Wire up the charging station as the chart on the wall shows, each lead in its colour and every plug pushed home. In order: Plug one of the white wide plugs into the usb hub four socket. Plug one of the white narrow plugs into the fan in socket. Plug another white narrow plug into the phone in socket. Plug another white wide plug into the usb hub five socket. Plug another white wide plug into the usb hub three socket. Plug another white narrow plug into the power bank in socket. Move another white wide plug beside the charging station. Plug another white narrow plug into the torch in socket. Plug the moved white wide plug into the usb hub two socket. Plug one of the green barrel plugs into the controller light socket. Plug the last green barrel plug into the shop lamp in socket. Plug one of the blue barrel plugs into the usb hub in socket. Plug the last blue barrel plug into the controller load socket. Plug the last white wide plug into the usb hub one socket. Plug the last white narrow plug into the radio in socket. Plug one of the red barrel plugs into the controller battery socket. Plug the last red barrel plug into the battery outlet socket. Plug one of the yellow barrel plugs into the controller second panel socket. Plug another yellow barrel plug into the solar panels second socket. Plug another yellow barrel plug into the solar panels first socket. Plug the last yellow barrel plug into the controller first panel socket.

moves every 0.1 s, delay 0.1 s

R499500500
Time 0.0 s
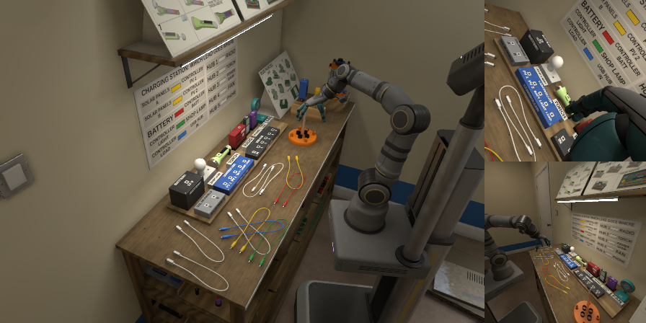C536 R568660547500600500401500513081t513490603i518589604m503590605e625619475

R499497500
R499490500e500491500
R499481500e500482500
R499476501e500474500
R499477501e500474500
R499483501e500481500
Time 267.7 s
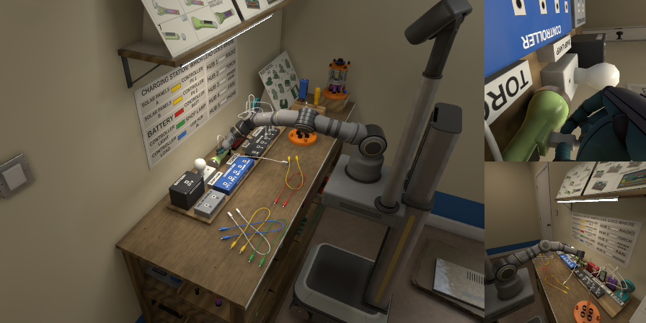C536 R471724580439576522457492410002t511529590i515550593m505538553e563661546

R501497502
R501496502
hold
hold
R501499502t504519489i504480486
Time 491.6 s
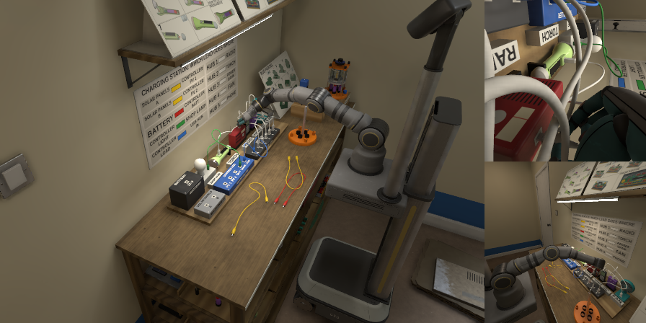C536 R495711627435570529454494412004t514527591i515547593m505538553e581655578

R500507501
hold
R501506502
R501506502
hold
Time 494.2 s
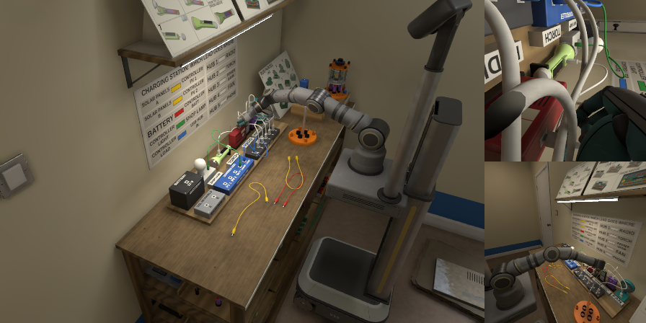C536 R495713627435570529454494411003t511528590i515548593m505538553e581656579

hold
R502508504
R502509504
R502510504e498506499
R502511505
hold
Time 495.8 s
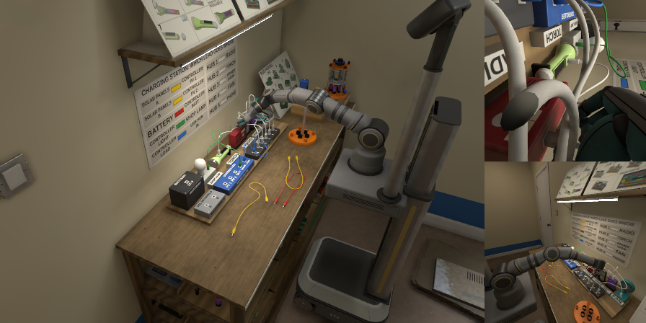C536 R495713627436571529454494411003t512528591i516548593m505538553e580656578

hold
R501499501t505523485i505477481m500500501
R501501501t503513493i502488490m500499504
Rt502500499i499503497m500498507
R502501501t502494501i499509498m500500505
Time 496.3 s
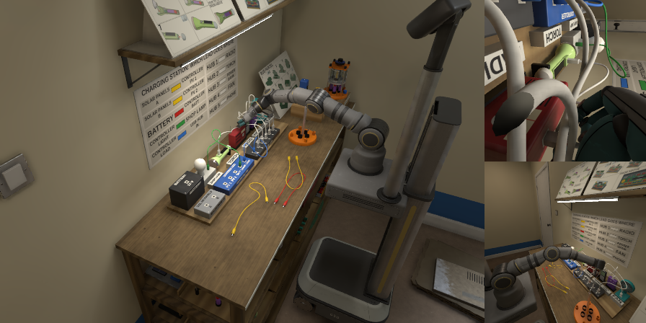C536 R495713627436571529454494412002t513528591i516548593m505537555e580656578

R504498500t502492502i498509499m500500505
R507492498t501492500i498508499m500501505
R512481495500500499500t500497499i499503500
R515470493500500498500t500500499i499500500m500500502
R513457494500500495500i500498501
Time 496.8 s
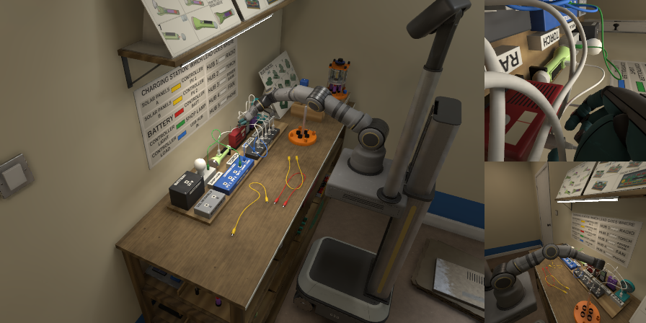C536 R498710626436571529454494412015t514521591i514558591m505537563e581653577

R510448495499500491500t500501500
R510444495497501487500i500499500
R515447493496503485500
R523458488494506484500e506478483
R531470485493509484500e507474478
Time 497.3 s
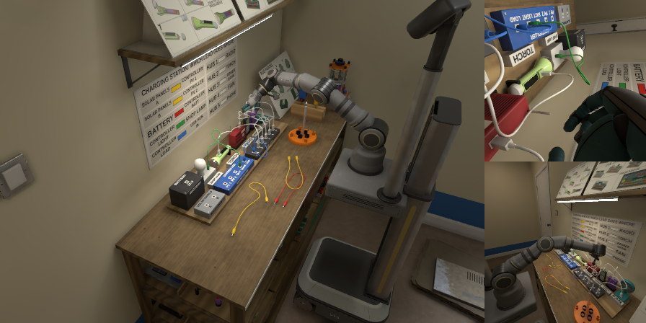C536 R503689623448581528452499413012t514522591i514557592m505537563e584641572

R538482481491510484500e509472474
R541489480490511485500
R543493479489512485500
R543495479489512485500
R544495478488512486500
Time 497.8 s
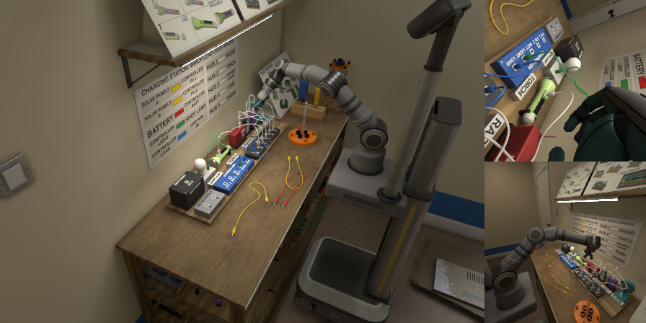C536 R520683615471593523438500421012t514522591i514557592m505537563e588630562

R544495478488512486500
R544495478487512487500
R543495479487511487500e519483485
R541496480487511488500e519485487
R539496481488510489500e519487489
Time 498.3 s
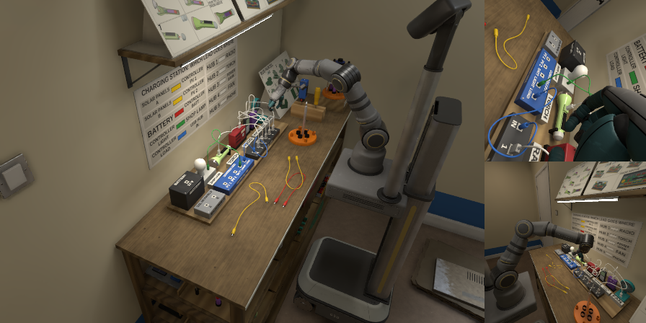C536 R539681605491599509425500433012t514522591i514557592m505537563e597620555

R533497483489509491500
R527497487491507493500
R516498492494504495500
hold
hold
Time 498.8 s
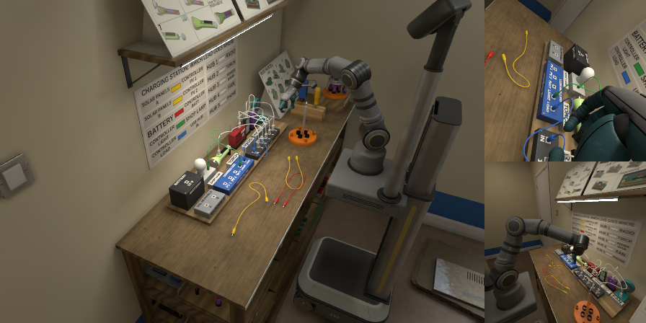C536 R551680599502600496419500442012t514522591i514557592m505537563e604615551

hold
R500500501
B500504500
B500512500
B500522500
B500531501
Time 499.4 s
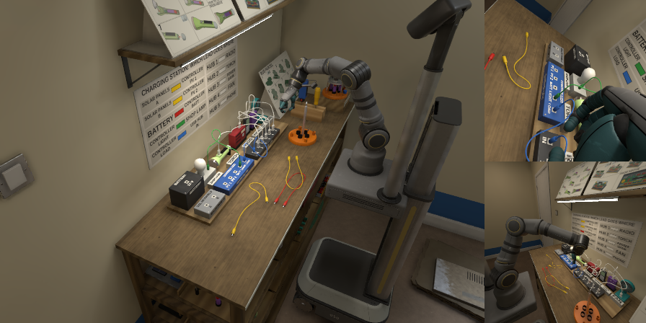C536 R551680598503600495419500442012t514522591i514557592m505537563e603615549

B500539501
B500546501
B500553501
B500560501
B500565501
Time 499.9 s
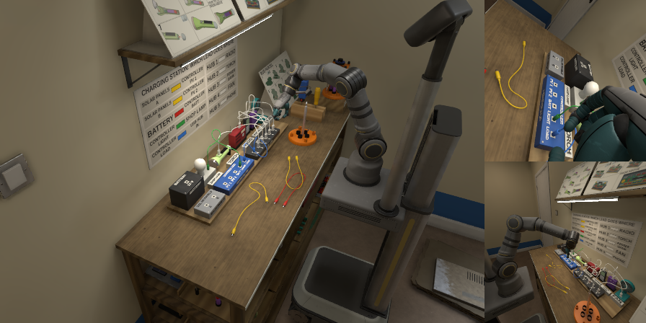C536 R541680579503600496419500442012t514522591i514557592m505537563e594615531

B500569501
B500572501
B500574501
B499575502
B499575502
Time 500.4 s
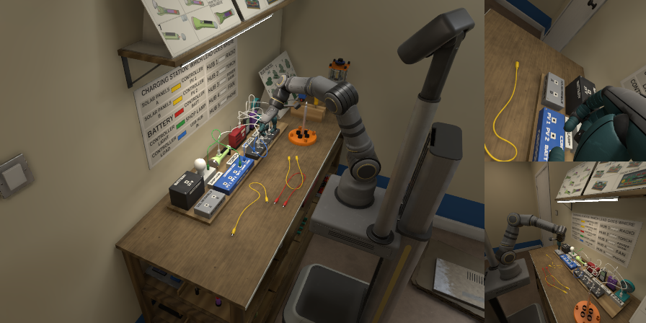C536 R524680546503600496419500441012t514522591i514557592m505537563e577615499

B500573501
B500570501
B500566501
B500561501
B500555501
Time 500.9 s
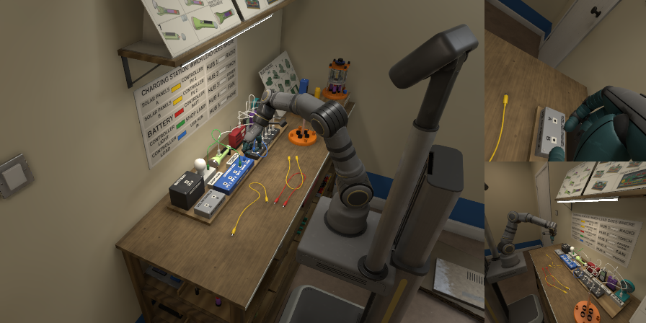C536 R507680513503600496419500441012t514522591i514557592m505537563e561615466

B500548501
B500541501
B500533501
B500524500
B500515500
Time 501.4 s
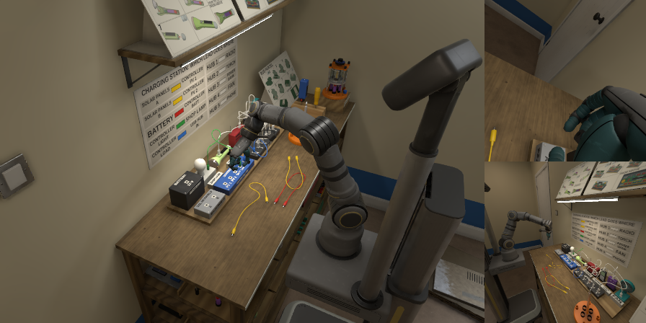C536 R496680491503600496419500441012t514522591i514557592m505537563e550615445

hold
hold
hold
hold
R500500501i500501500
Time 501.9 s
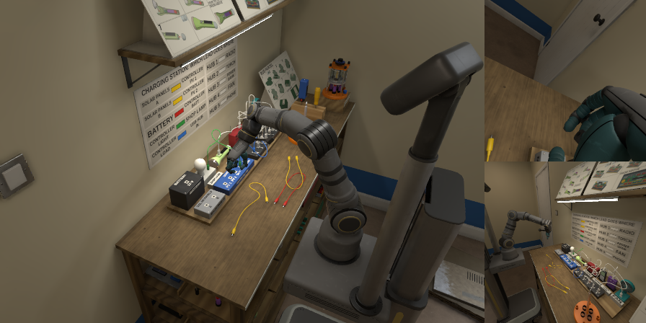C536 R495680488503600496419500441012t514522591i514557592m505537563e548615441

R503502504498504499500
R508505508496508497500
R517509513492512495500
R524512516490515494500
R529513519488516493500
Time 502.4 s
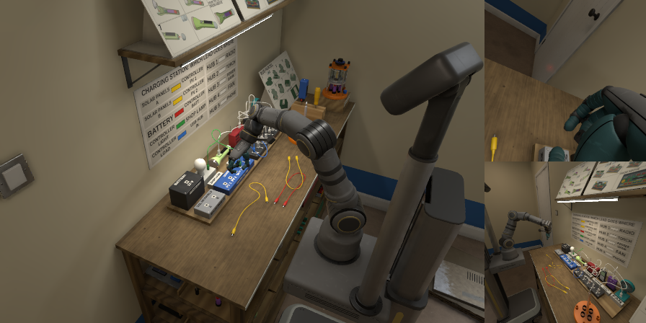C536 R497681490505600492415500447013t514522591i514557592m505537563e548616443

R530514519487517494500
R531514520487517494500
R531514520487517495500
R531514520487517495500
R531514519486517496500e492513522
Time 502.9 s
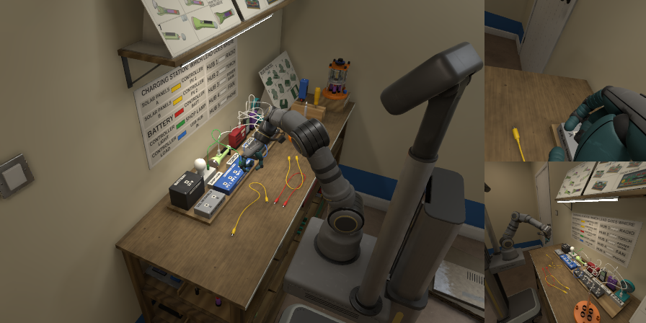C536 R510687497509595472405500469013t514522591i514558592m505537563e545619449

R531514519486517497500e492514524
R531515519486516498500
R532516519486516498500
R532517519486516499500
R532518519486517500500
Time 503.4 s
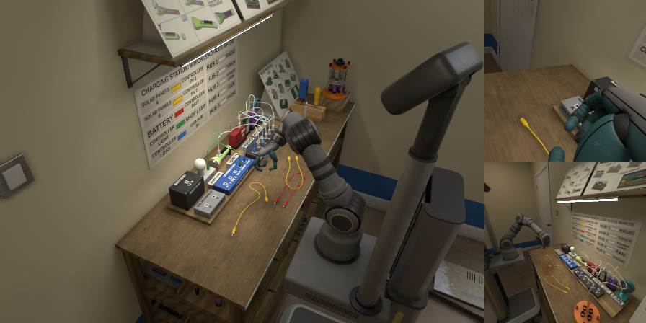C536 R523693504503587451400500492013t514522591i514558592m505537563e543625460

R531519519486517500500e513515533
R531520519485517501500e521513534
R531520519486517502500e525514534
R532520519486517503500e527515533
R532520518487517503500e531515531
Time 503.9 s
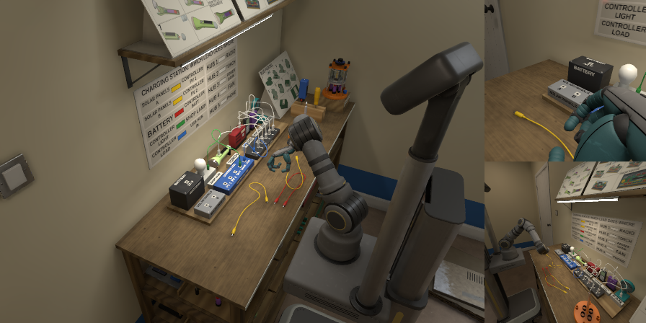C536 R536700512489575434401500517013t514522591i514558592m505537563e548631474

R531521518487517504500e533517530
R531524518487516504500e534520529
R528533516488515505500e533527529
R524543514490513504500
R516548509494509503500
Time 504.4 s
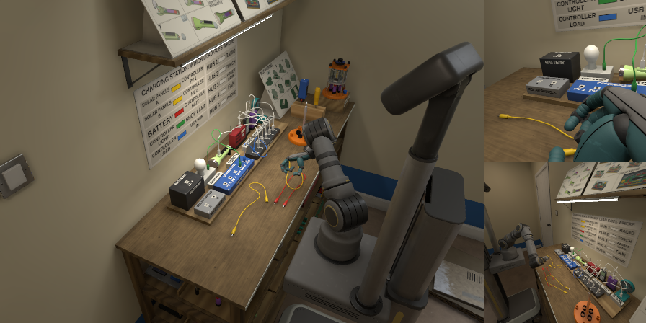C536 R548710519468560426408500540013t514522591i514558592m505537563e562639487

R508546505497505501500
R502538501
R500529500
R499518500
hold
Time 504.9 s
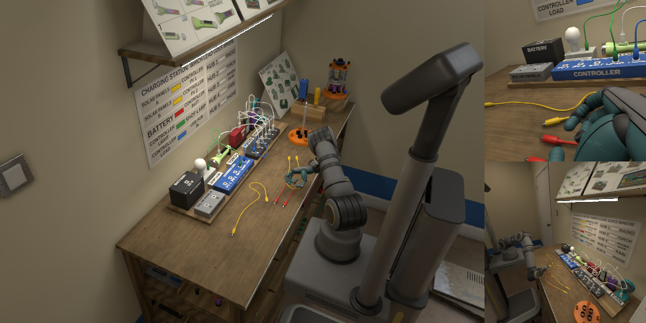C536 R552727521461554426412500547013t514522591i514558592m505537563e567652494

hold
hold
hold
R494505492500501500500
R488512483500503500500
R480520473500504500500
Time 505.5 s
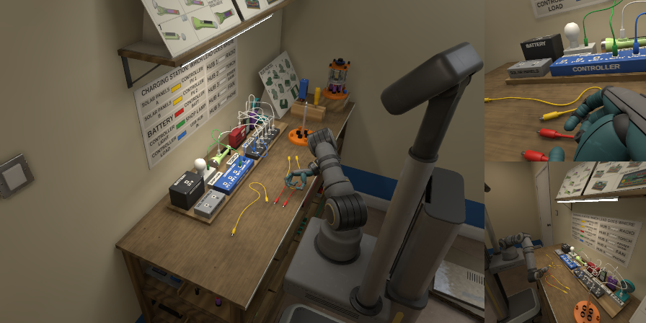C536 R552730521460555426412500547013t514522591i514558592m505537563e567653495

R477524469500505500500e484497496
R480527473500504500500
R487526481
R493521490
R497514496
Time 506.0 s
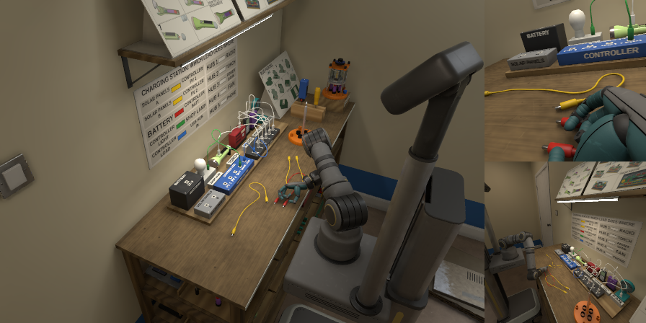C536 R544740510456554429415500552013t514522591i514558592m505537563e562653494

R499509498
hold
Rm499501503
hold
hold
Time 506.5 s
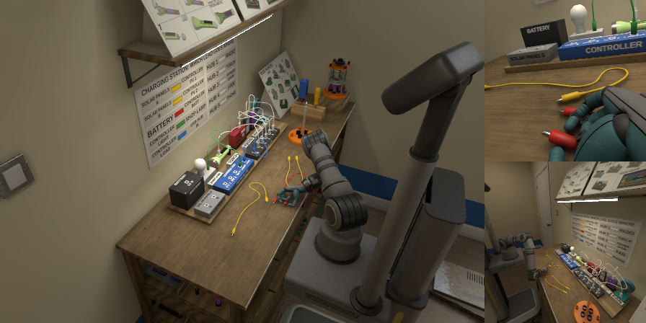C536 R543742510456556429415499552013t514522591i514557592m506537558e562655494

R500505498m499500505
hold
Rm500500506
Rt500505500i500495500m500499505
hold
Ri500495500m500500504
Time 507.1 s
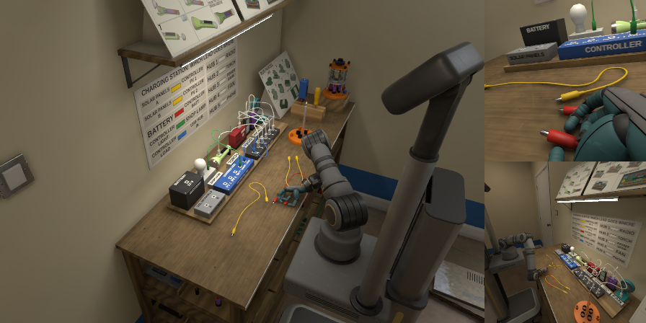C536 R543742510456556429415499552012t514522591i514557592m505537558e562655494

Ri500495500
Ri500495500
Rt500498500i501495500
Rt500496500i501495500
Ri501495500
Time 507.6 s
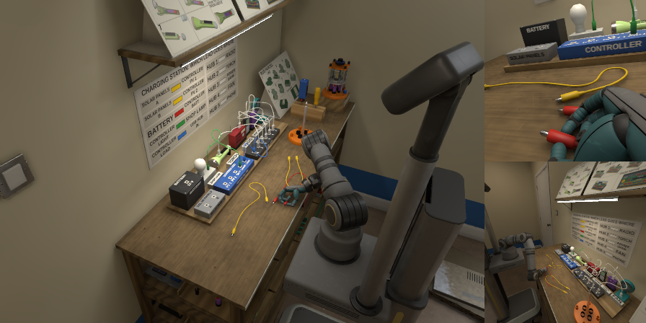C536 R543742510456556429415499552004t514526591i515549592m505537558e562655494

Rt500502499i500497498
Rt501509497i501494495m500500502
Rt501514495i502490493m500500499
Rt501513495i502489493m500500498
Rm500500498
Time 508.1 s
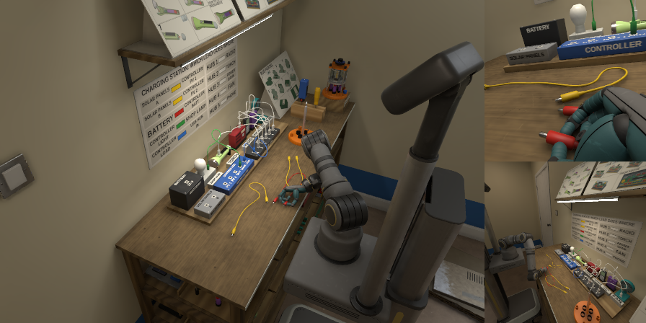C536 R543742510456556430415499552002t515527590i516546591m505537558e562655494

Rt502512494i502489493m500500498
Rt502513494i501488493m500500498
Rm500500498
R500503498
R500500498
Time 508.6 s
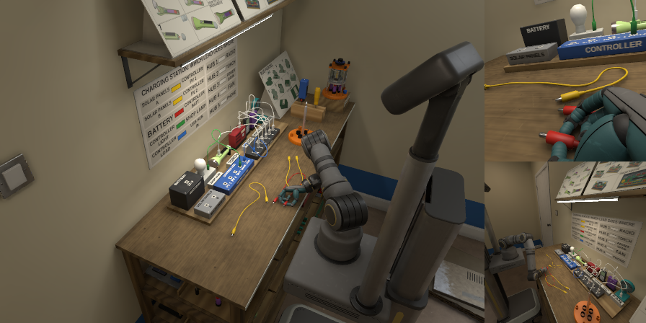C536 R543742510456555429415499552003t514527590i516546592m505539555e562655494

R500495498
R500487498
R500477499t502512494i502489493m501500498
R500468500t501508497i501492496
R500465500t501506498i501494497
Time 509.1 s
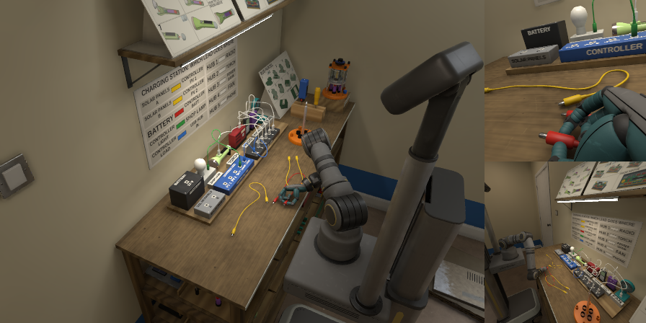C536 R543739509456555429415500553002t514527590i516546592m505538554e562652493

R500468500t501508497i501492496
R499476500t501509496i501491495
Rt502510495i502490494
Ri502491495
R500499500t501507497i501494496
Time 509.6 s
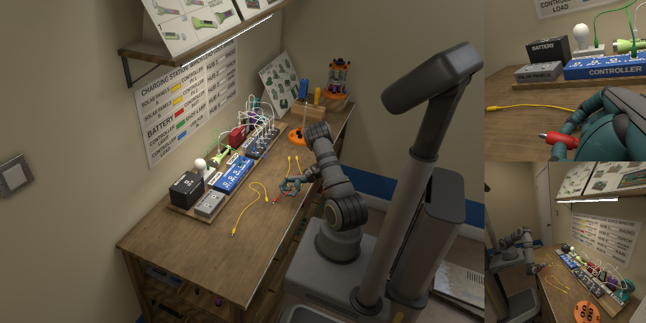C536 R543727509456555429415500553002t514527591i516546592m506538552e562643489

hold
hold
hold
hold
R499500500
hold
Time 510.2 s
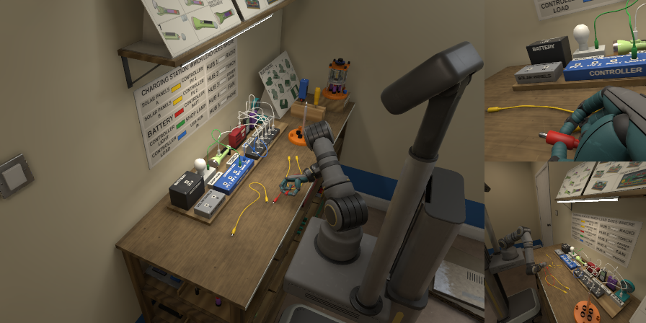C536 R543727509456554429415500552003t514527591i516546592m506538552e562643489

hold
R494500489500497500500t501508497i501492496
R488499477499494500500t502511495i502489494m500499501e488494493
R481498464499491500500t502512494i503488493
R478497457499489500500
R476496454499488501500t502513494
R475495453499487501500t502514493i503487492m500500499
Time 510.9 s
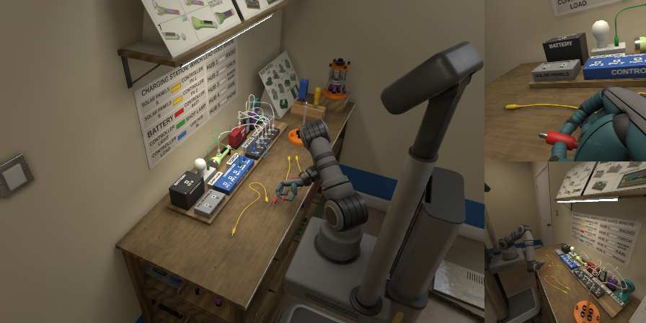C536 R538727500462554425411500545002t514527591i515546592m506537553e558640486

R475492453498488501500t502516491i503485490
R475488454498489500500t503518490i504483488
R475483455498490500500t503521488i504481486
R475478457499490500500t504523485i505480483e491476469
R476474459499491500500t504524483i505478481e495474467
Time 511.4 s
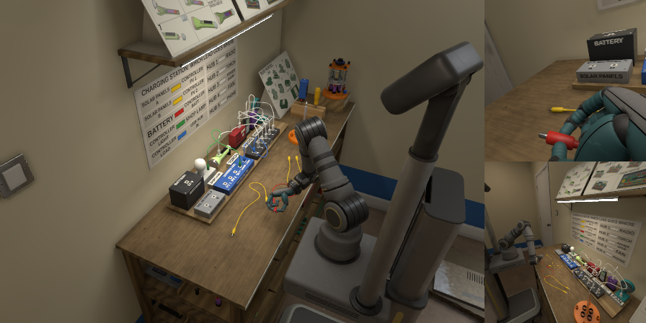C536 R528723480475552418405500530002t514528591i516546592m506537552e553632478

R477471461499492500500t504524483e500473465
R478467464499493501500
R479463467499493501500
R480459472499493501500
R482455478499494500500
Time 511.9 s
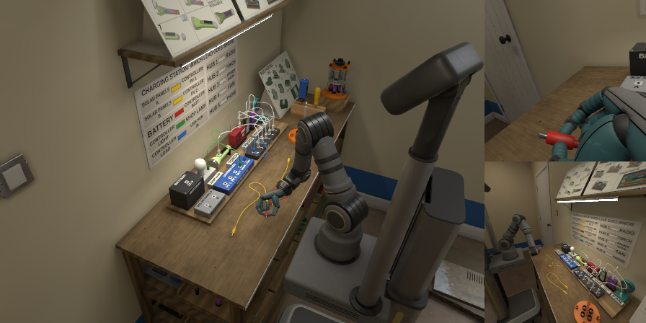C536 R519711463484551416402500518001t514528591i516546593m506537552e553620463

R484452485499495500500
R486449491499496500500
R488447495499496500500
R489447498499496500500
R489447499499496500500
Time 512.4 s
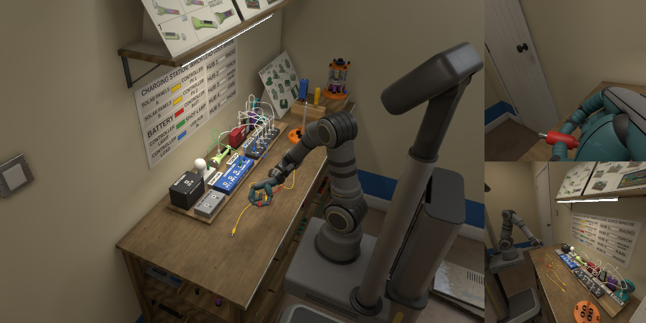C536 R512690457491551414401500511001t514528591i516546593m506537552e564611448

R490447499
R490446500499497501500
R492446501499497501500
R493446504
R494446506499498500500
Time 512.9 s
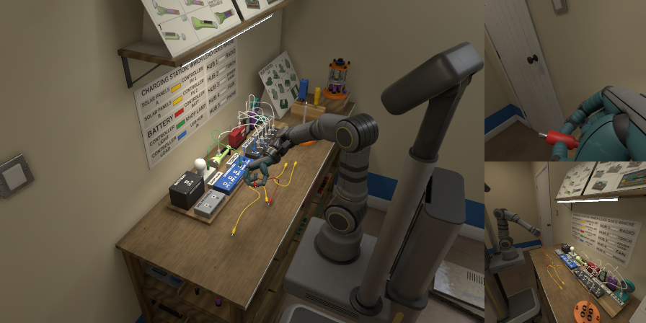C536 R508668456495550414400500506001t514528591i516546593m506537552e573609439

R496447508
R498447509
R499447511
R500447512
R501447513
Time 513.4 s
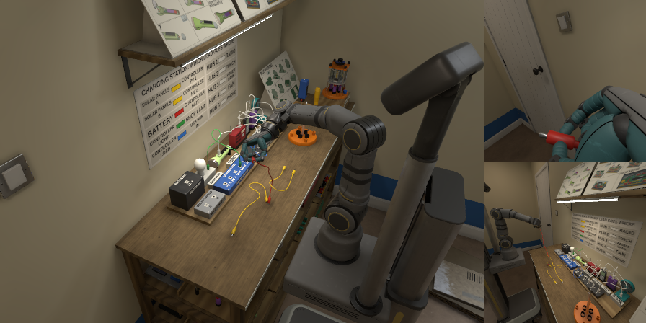C536 R507645459497550414400500504001t514528591i516546593m506537552e577609436

R501448513
R501450513
R501453512
R501461510
R501470508
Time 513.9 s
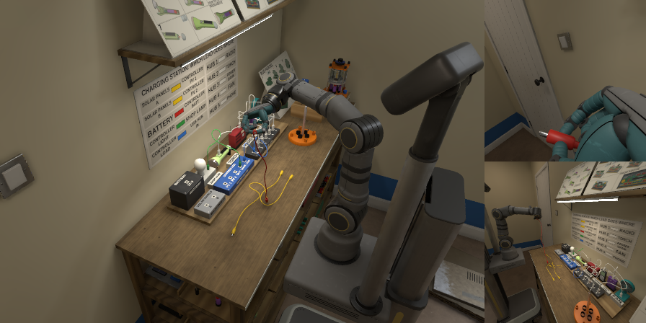C536 R508624465496550414400500504000t514529591i516546592m506537552e575609438

R500482505
hold
Rt504520487i505480484m500501500
Rt503516491i504484488m500501499
Rt502512493i503487491
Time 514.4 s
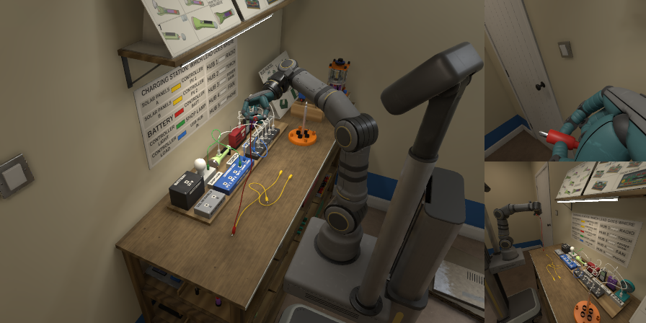C536 R508616466496550413400500504001t514529591i516546592m506538552e573609440

Rt502511494i503488492
hold
hold
hold
Rm500500501
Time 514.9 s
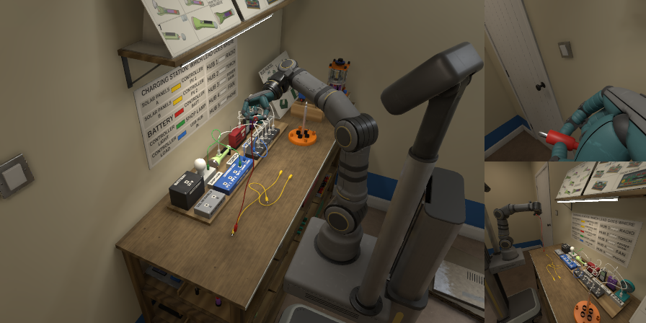C536 R508616466496550413400500504002t514528591i516546592m506538551e573609440

hold
hold
hold
hold
hold
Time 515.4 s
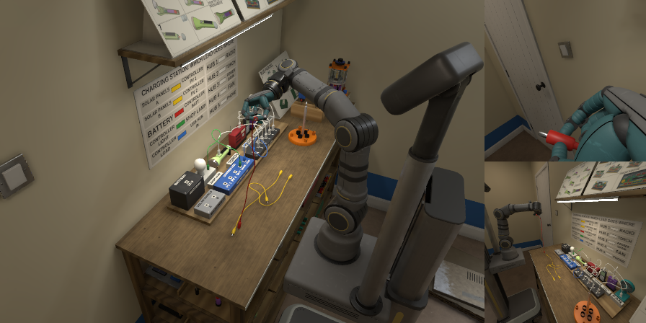C536 R508616466496550413400500504002t514527591i516546592m506538552e573609440

hold
hold
hold
hold
hold
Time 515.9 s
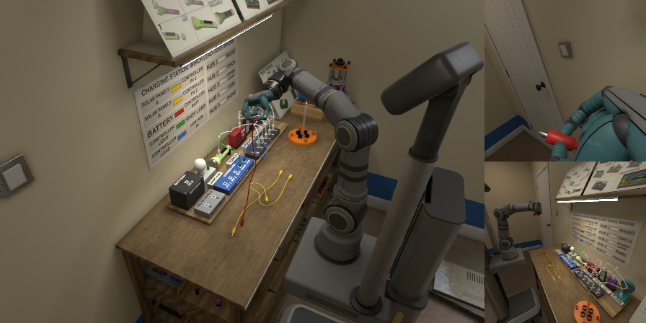C536 R508616466496550413400500504002t514527591i516546592m506538552e573609440

hold
hold
hold
hold
hold
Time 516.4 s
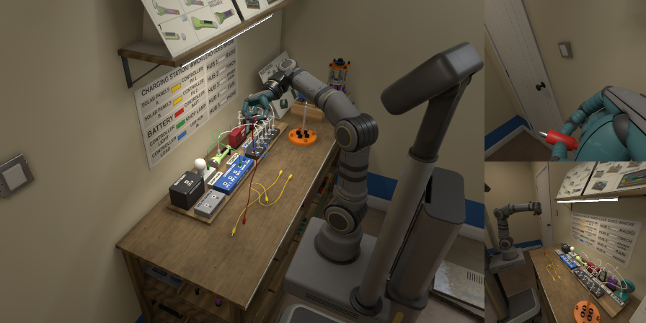C536 R508616466496550413400500504002t514527591i516546592m506538552e573609440

hold
hold
hold
hold
hold
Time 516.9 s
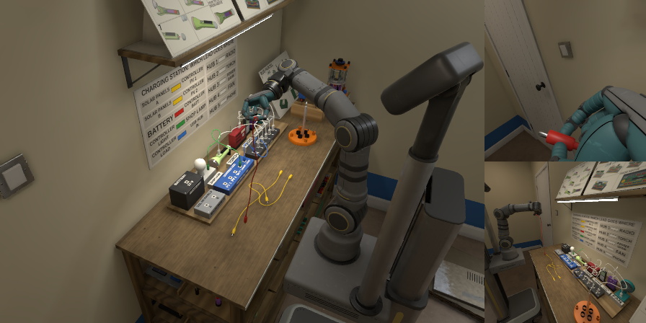C536 R508616466496550413400500504002t514527591i516546592m506538552e573609440

hold
hold
hold
hold
hold
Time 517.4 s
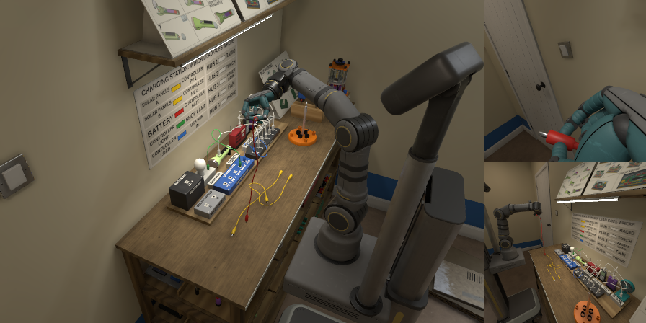C536 R508616466496550413400500504002t514527591i516546592m506538552e573609440

hold
hold
hold
R502511503500502501500
R505524506500504501500
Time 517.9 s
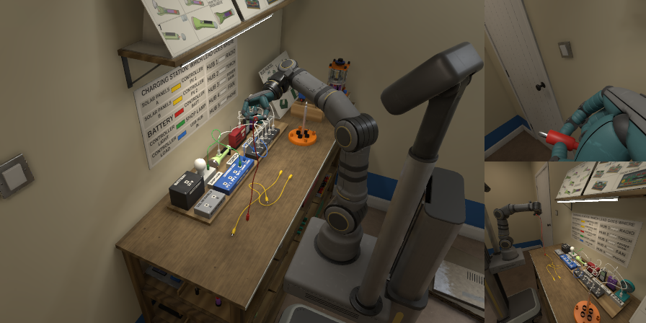C536 R508616466496550413400500504002t514527591i516546592m506538552e573609440

R510541509500508502500
R513553511501511502500
R515560513501512502500t502515492i503486491
R515563514502513502500t503517491i504484489
R513563518506512501500t503519489i504482487
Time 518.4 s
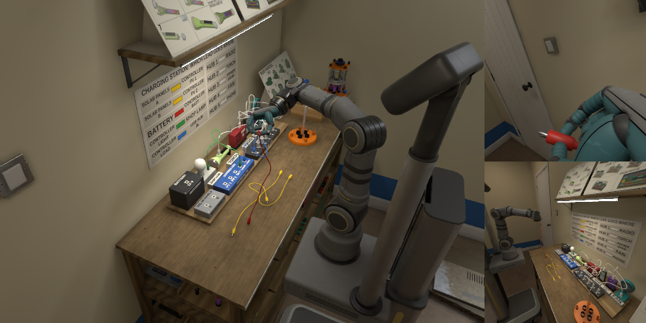C536 R511632470485549414401497516002t514528591i516546592m506538552e578609437

R509560521510512500500t504521487i505481485
R504551526515510498500t504523485i505479483
R498540528519508496500t504524483i505479481
R495530530521506494500t504524484
R492524530523504493500
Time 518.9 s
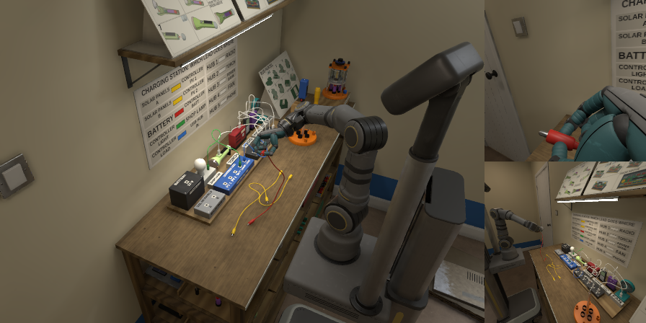C536 R514656479472561426405494530002t514528590i516545592m506538552e578609437

R491521529523504492500
R491520528523504493500
R491519528522504493500
R491520529522504493500
R491520529522504492500
